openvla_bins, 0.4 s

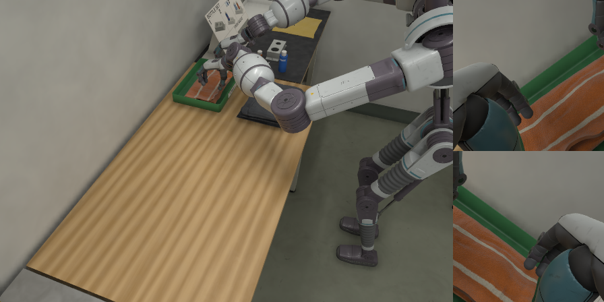R 2 -442 1930, -13 69 72, -96 -27 9, 59, tips 21 18 153, 30 97 155, 6 98 155. L -65 -315 1799, -11 66 74, 88 41 -24, 59, tips 21 -18 153, 30 -98 154, 6 -98 154. Base. Camera 1136, 0 -71 -70

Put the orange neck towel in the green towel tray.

138 119 114 128 128 128 126 128 128 128 128 128 128 128 128 128 137 121 113 128 128 128 126 128 128 128 128 128 128 128 128 128 128 128 128
